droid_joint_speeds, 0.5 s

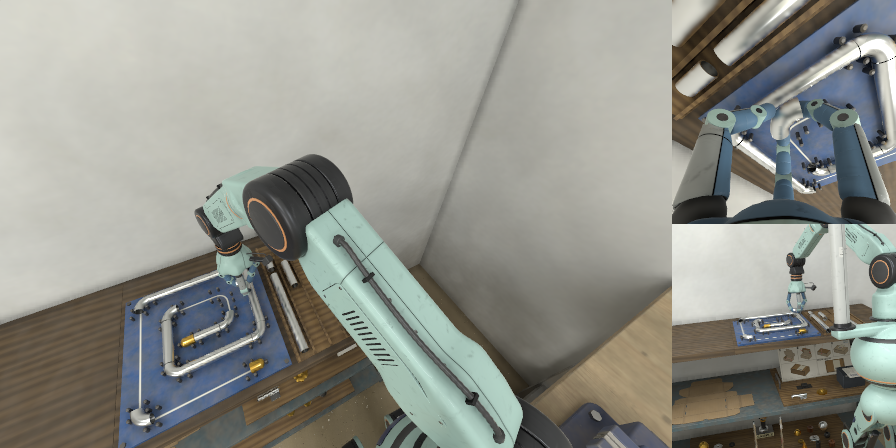R joints -21 46 78 0 51 -97, 530 223 870, -5 4 -100, -45 89 6, 26, tips 0 -19 145, 19 10 146, -19 10 146. Torso joints 276. Base. Camera 45 173 1528, 63 -32 -71, -45 -89 0

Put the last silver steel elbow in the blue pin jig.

[-0.14, 0.32, -0.59, 0.00, 0.28, -0.45, 0.92, 0.000, 0.000, 0.000, 0.000, 0.000, 0.000, 0.000, 0.000, 0.000, 0.000, 0.000, 0.000, 0.000]
